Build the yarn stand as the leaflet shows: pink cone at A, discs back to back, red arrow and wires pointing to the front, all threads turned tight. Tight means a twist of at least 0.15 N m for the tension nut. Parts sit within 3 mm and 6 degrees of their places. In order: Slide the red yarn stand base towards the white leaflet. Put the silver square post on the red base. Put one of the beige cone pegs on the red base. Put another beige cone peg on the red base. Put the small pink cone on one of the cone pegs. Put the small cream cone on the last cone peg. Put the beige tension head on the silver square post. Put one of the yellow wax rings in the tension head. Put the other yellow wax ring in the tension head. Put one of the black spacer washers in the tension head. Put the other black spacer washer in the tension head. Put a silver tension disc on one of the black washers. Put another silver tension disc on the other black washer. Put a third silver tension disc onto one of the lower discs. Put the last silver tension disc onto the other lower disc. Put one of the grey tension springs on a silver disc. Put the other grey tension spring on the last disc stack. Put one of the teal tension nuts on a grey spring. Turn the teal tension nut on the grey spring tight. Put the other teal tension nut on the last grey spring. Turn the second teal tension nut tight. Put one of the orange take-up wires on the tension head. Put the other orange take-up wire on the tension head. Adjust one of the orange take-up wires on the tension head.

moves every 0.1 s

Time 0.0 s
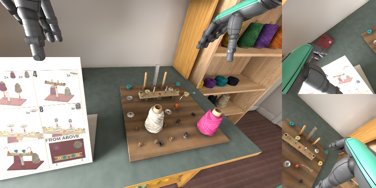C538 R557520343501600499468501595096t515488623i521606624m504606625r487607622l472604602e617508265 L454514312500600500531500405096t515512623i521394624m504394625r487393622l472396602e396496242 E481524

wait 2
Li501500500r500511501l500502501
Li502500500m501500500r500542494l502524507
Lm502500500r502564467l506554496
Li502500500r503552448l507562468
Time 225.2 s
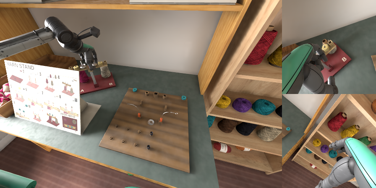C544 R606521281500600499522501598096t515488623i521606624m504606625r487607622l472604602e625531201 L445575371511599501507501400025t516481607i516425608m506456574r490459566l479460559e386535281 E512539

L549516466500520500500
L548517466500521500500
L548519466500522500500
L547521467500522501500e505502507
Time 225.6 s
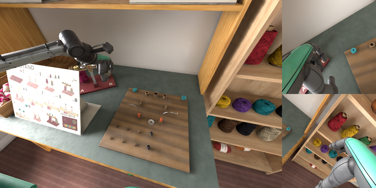C544 R606521281500600499522501598096t515488623i521606624m504606625r487607622l472604602e625531201 L464582357511599499479501402025t516481607i516425608m506456574r490459566l479460559e386537281 E512539

L547522467500521501500e507502510
L546523468500521501500e509503512
L545525468499520500500
L545526468500519500500
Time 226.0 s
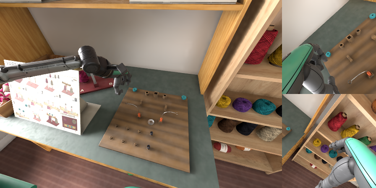C544 R606521281500600499522501598096t515488623i521606624m504606625r487607622l472604602e624530200 L482591344508600496452500412025t516481607i516425608m506456574r490459566l479460559e390538286 E512539

L544529469500518500500
L543531469500517500500
L540534471500514500500
L538537472500512500500e525515519
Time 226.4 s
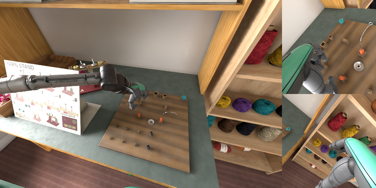C544 R606521281500600499522501598096t515488623i521606624m504606625r487607622l472604602e625530200 L499603331507600494433500426025t516481607i516425608m506456574r490459566l479460559e398543293 E512539

L532541477500508500500e524517516
L525543482500504500500e522520512
L516537488
L508527494
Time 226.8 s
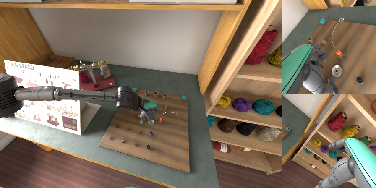C544 R606521281500600500522501598096t515488623i521606624m504606625r487607622l472604602e625531200 L510620323506600493427500431025t516481607i516425608m506456574r490459566l479460559e407551298 E512539

L502514498501500500500
hold
hold
hold
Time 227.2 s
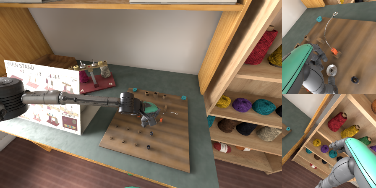C544 R606521281500600499522501598096t515488623i521606624m504606625r487607622l472604602e625531200 L511623323506600494427500431025t516481607i516425608m506456574r490459566l479460559e408553298 E512539

L500504501500500499500
L499508501
L499511501
L500510500
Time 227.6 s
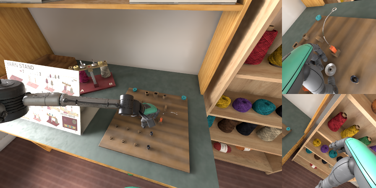C544 R606521281500600499522501598096t515488623i521606624m504606625r487607622l472604602e625531200 L510626323507600494427501431025t516481607i516425608m506456574r490459566l479460559e408554298 E512539

L500507500
hold
hold
Lt500498500i500503500
Lt501496500i501505500
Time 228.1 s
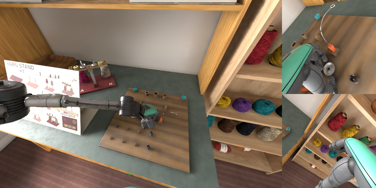C544 R606521281500600499522501598096t515488623i521606624m504606625r487607622l472604602e625531200 L510628323507600494427501431024t516480607i516425608m506456574r490459566l479460559e408555298 E512539

Li501505500
Li501505500
Li500505500
Lt500498500i500505500
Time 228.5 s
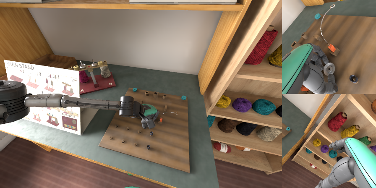C544 R606521281500600499522501598096t515488623i521606624m504606625r487607622l472604602e625531200 L510628323507600494427501431017t517477607i517433608m506456574r490459566l479460559e408555298 E512539

Lt500497500i500505500
Lt499500499i500502499
Lt500497499i501503498m500500498r500500498l500500498
Lm500500497r500500497
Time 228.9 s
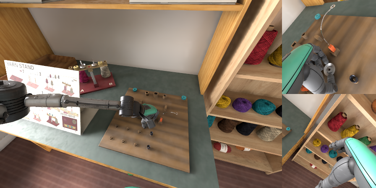C544 R606521281500600499522501598096t515488623i521606624m504606625r487607622l472604602e625531200 L510628323507600494427501431016t517476606i517434608m506456573r490459566l479460559e408555298 E512539

Lt501496499i501504498m500500497l500500497
Lm500500497r500500497
Lt500497499m500500497r500500497l501499498
Lm500500497l500499498
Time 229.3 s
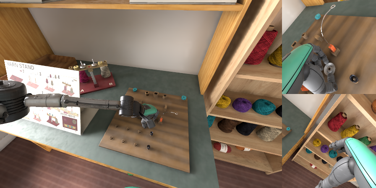C544 R606521281500600499522501598096t515488623i521606624m504606625r487607622l472604602e625531200 L510627323507600494427501431014t517475606i518434607m506456569r490460561l479460555e408555298 E512539

Li500505499m500500497r500500497l500499498
hold
L500499500m500500497r499499498l500499498
L500494500
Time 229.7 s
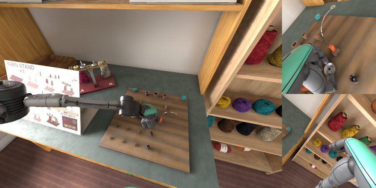C544 R606521281500600499522501598096t515488623i521606624m504606625r487607622l472604602e625531201 L510627323507600494427501431014t517474607i517434608m506456566r490459559l478459553e408555298 E512539

L499486501
L498476503m500499499r500499499
L492467508499499500500
L484460515499497500500e485476495
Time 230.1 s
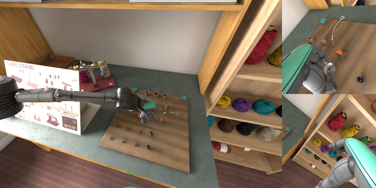C544 R606521281500600499522501598096t515488623i521606624m504606625r487607622l472604602e625530200 L509619324507600494428501431015t517474607i517434608m506456564r490458558l478458552e406551298 E512539

L476457522500494500500e482474492
L470459526500490500500
L467463529500487500500
L465466532500484501500
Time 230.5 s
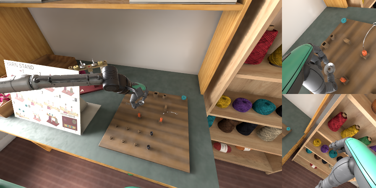C544 R606521281500600499522501598096t515488623i521606624m504606625r487607622l472604602e624530200 L497601336508600495439501421015t517474607i517434608m506455564r490458558l478458552e398542293 E512539

L464469533500483501500
L463472534499481500500
L461473535500480500500
L461474535500478500500
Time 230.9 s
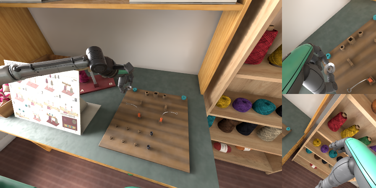C544 R606521281500600499522501598096t515488623i521606624m504606625r487607622l472604602e624530200 L482590350508600497462500408015t517474607i517434608m506455564r490458558l478458552e393539289 E512539

L461476535500478501500e496490496
L461477536500478501500e498490498
L461478536500478501500e500492500
L460479536500479500500e502494502
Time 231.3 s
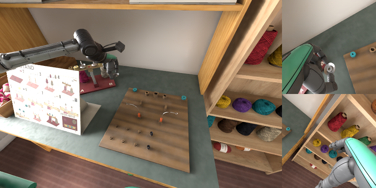C544 R606521281500600500522500598096t515488623i521606624m504606625r487607622l472604602e625531201 L466581365509600499492500400015t517474607i517434608m506455564r490458558l478458552e392536288 E512539

L460481536500480500500
L459482537500481501500
L459484537500482501500
L459485538501484501500
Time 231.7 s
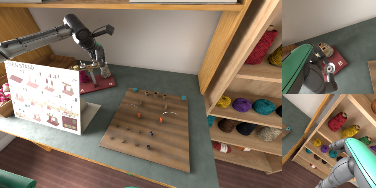C544 R606521281500600499522501598096t515488623i521606624m504606625r487607622l472604602e625530200 L450574380509600500517499402015t517474607i517434608m506455564r490458558l478458552e394534290 E512539

L459488538501486501500
L458491537501489501500e511495510
L462497534501492500500
L470504528
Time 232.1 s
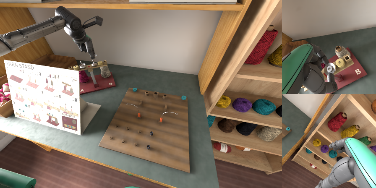C544 R606521281500600499522501598096t515488623i521606624m504606625r487607622l472604602e625530200 L434572394509600502531499405015t517474607i517434608m506455564r490458558l478458552e398532293 E512539

L480510519
L489512510
L495510504
hold
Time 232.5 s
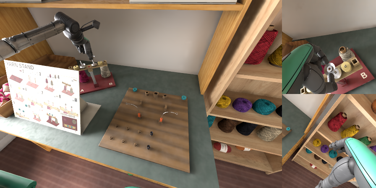C544 R606521281500600499522501598096t515488623i521606624m504606625r487607622l472604602e625530200 L430576398508600502531500405015t517474607i517434608m506455564r490458558l478458552e400534295 E512539

hold
hold
hold
L500500500501500501500
L499500500502500501500
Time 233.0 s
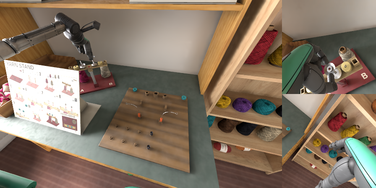C544 R606521281500600499522501598096t515488623i521606624m504606625r487607622l472604602e625530200 L430576398507600503531501405015t517474607i517434608m506455564r490458558l478458552e400534295 E512539

L499500499502500500500
L499501499
L500502500
L501503500
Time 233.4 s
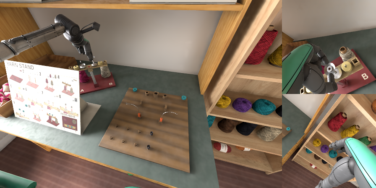C544 R606521281500600499522501598096t515488623i521606624m504606625r487607622l472604602e625530200 L430577398508600505531502405015t517474607i517434608m506455564r490458558l478458552e399534294 E512539

L501503500
L500503500
L500504500
L500506500
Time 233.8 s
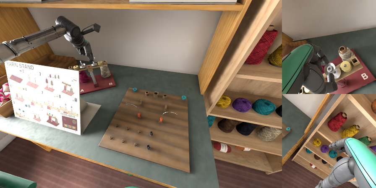C544 R606521281500600499522501598096t515488623i521606624m504606625r487607622l472604602e625530200 L430578398508600505531502405015t517474607i517434608m506455564r490458558l478458552e399535294 E512539

L500506500
L500506500
L500506500
L500506499501500499500
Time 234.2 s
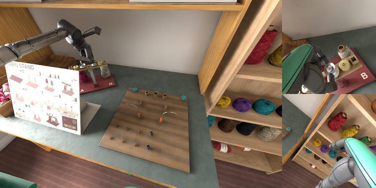C544 R606521281500600499522501598096t515488623i521606624m504606625r487607622l472604602e625530200 L430581398508600505531502405015t517474607i517434608m506455564r490458558l478458552e399536294 E512539

L500505499501500498500
L499505500
L499506500500500499500
L500507500500500499500
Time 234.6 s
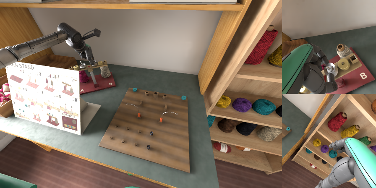C544 R606521281500600499522501598096t515488623i521606624m504606625r487607622l472604602e625530200 L430583398510599505531502405015t517474607i517434608m506455564r490458558l478458552e398537294 E512539

L500506500501500498500
L500505500
hold
hold
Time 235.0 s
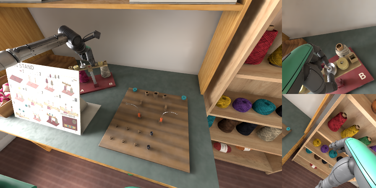C544 R606521281500600499522501598096t515488623i521606624m504606625r487607622l472604602e625530200 L430585398511599506531503405015t517474607i517434608m506455564r490458558l478458552e398538293 E512539

hold
Lt499498499
Lt500499499i501502499
Lt500501500i500499500
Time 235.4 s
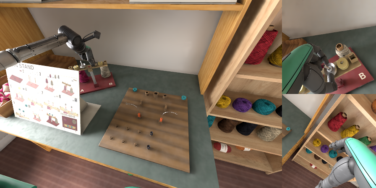C544 R606521281500600499522501598096t515488623i521606624m504606625r487607622l472604602e624530200 L430585398511599506531502405015t517474607i517433608m506455564r490458558l478458552e397538293 E512539

hold
Lt500502500i500498500
Lt500503500i500497500
Lt499504500i499496500
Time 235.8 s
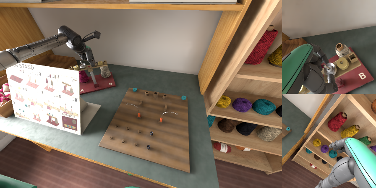C544 R606521281500600499522501598096t515488623i521606624m504606625r487607622l472604602e625530200 L430585398511599506531502405019t517477607i517431608m506455564r490458558l478458552e397538293 E512539

Lt499506500i499493499m500501504r500501503l500502502
Lt499504500m500501507r500501504l500502503
Lm500501507l500501502
Li500501500m500500507r500501506l501501505
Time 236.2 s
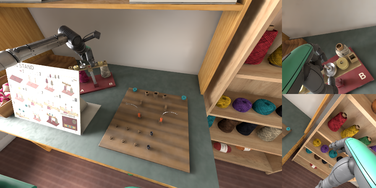C544 R606521281500600499522501598096t515488623i521606624m504606625r487607622l472604602e625530200 L430585398511599506531502405026t516481607i516425607m506457571r490459562l478460555e397538293 E512539

L500496500t501495500i501505500l501501505
L500489499
L502479498i500505500
L504470495i500505500e498488498
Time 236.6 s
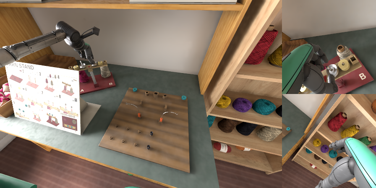C544 R606521281500600499522501598096t515488623i521606624m504606625r487607622l472604602e625530200 L430581398511599506531502405019t517477607i517430607m506456574r490460566l479461560e397537293 E512539

Re500500500 L509467490500501500500
L514470483500503500500t500498500i500503500
L522479475500506500500t500497500
L529488468499508500500t500496500i500501500
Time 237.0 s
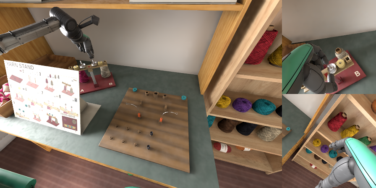C544 R606521281500600499522501598096t515488623i521606624m504606625r487607622l472604602e624530200 L437569390512599506526503404014t517474607i517434608m506456574r490460566l479461560e395533291 E512539

L535498462499512501500t500500499i500502499
L537505459499515501500t500498499i501504499m500500497r500499498l500499498
L538512458499517501500t500501500i500501500m499500500r500499500l500499500
L537516459499519500500t500498500i500502500m500500499r500500499l500500499
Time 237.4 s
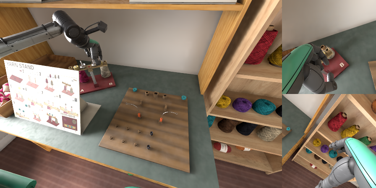C544 R606521281500600499522501598096t515488623i521606624m504606625r487607622l472604602e625530200 L451572374511599504506503400011t517473606i518436607m506457573r490459565l479460559e390534285 E512539

L537519459499521500500i499498501m500500502r500501501l500500501
L536521460499522500500m500500501
L537522460499523501500r500500501e494502493
L536523461499523501500i500499500
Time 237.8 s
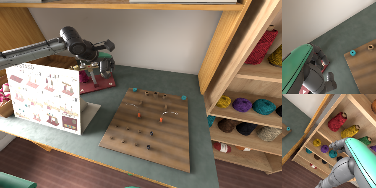C544 R606521281500600499522501598096t515488623i521606624m504606625r487607622l472604602e625530200 L464579360510599500480503402011t517471606i517435608m506457574r490460566l479461559e387536282 E512539

L536524461499523501500
L535526461499523500500
L535526461499523500500
L534527462500523500500
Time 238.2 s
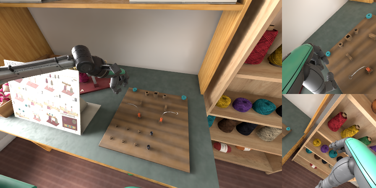C544 R606521281500600499522501598096t515488623i521606624m504606625r487607622l472604602e624530200 L479590342508600496447501415011t517471606i518434608m506457574r490460566l479461560e387538282 E512539

L534527462500522501500
L535528463500520501500
L535528463499518500500e512507514
L534530463499517500500e514509515
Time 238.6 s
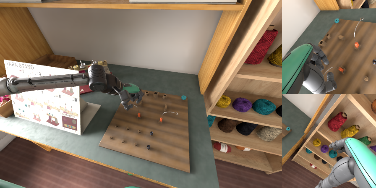C544 R606521281500600499522501598096t515488623i521606624m504606625r487607622l472604602e624530200 L493601326506600494426500433011t517471606i518434608m506457574r490460566l479461560e390541286 E512539

L533530463500515500500e516510516
L532531463500512500500
L530531466500508500500
L527530469500505500500
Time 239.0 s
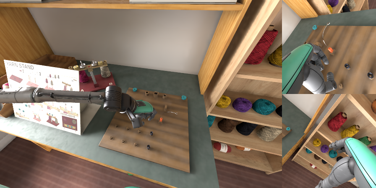C544 R606521281500600499522501598096t515488623i521606624m504606625r487607622l472604602e624530200 L505614312505600493417500444011t517471606i518434608m506457574r490460566l479461560e398547293 E512539

L520526477
L512519486
L505512494
hold
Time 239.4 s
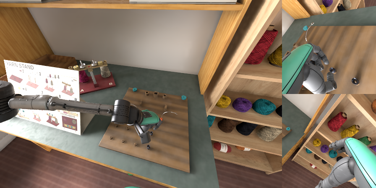C544 R606521281500600499522501598096t515488623i521606624m504606625r487607622l472604602e624530200 L509621307505600493416500445011t517471606i518434608m506457574r490460566l479461560e403553295 E512539

hold
hold
L501504500
L501508500499499500500
L500511500
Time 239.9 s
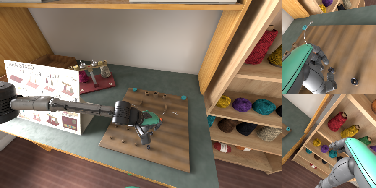C544 R606521281500600499522501598096t515488623i521606624m504606625r487607622l472604602e624530200 L510622307505600493416500445011t517471606i518434608m506457574r490460566l479461560e403554295 E512539

L500511500
L500507500
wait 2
Lt500498500i500503500
Lt500495500i500505500
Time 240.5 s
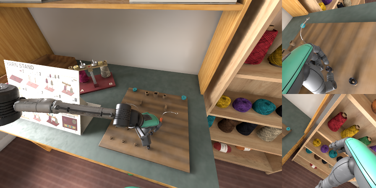C544 R606521281500600499522501598096t515488623i521606624m504606625r487607622l472604602e624530200 L510625307505600492417500445010t517471606i518435608m506457574r490460566l479461560e404555295 E512539

hold
Li501505500
Li501505500
Li501505500
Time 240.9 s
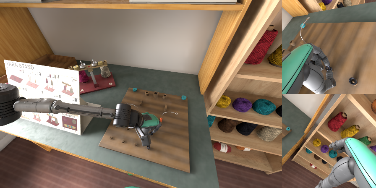C544 R606521281500600499522501598096t515488623i521606624m504606625r487607622l472604602e624530200 L510625307505600492417500445003t517466606i518440608m506457574r490460566l479461560e404555295 E512539

Lt500498500i500505499
Lt501500500i500501499r500500499
Lt501499499i500502498m500500497r500500497l500500498
hold
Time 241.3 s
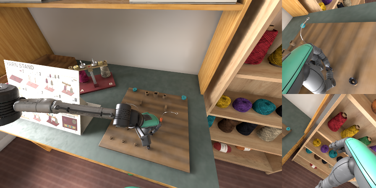C544 R606521281500600499522501598096t515488623i521606624m504606625r487607622l472604602e624530200 L510625307505600492417500445002t517467607i518442608m506457574r490460566l479461560e404555295 E512539

Lt500496499i500504499m500500497r500500497l501500497
Lt500497499m500500497r500500497
Lm500500497r500500497l501499498
Lm500500497l500500498
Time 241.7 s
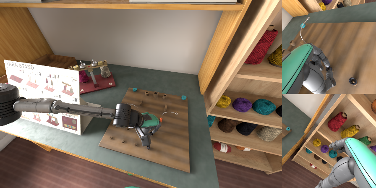C544 R606521281500600499522501598096t515488623i521606624m504606625r487607622l472604602e624530200 L510625307505600492417500445001t517466606i518443608m506456569r490460562l479460556e404555295 E512539

L500498500m500500497r500499498l500500498
L500493500
L499484501
L498475502e496485501
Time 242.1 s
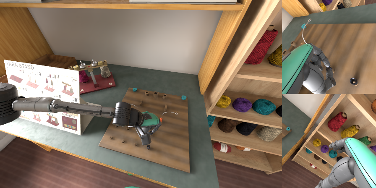C544 R606521281500600499522501598096t515488623i521606624m504606625r487607622l472604602e624530200 L509622307505600492417500445001t517466606i518443608m506456567r490459560l479460554e403554295 E512539

L494465506
L487456511500498500500
L480452517500495500500
L474453522500493500500
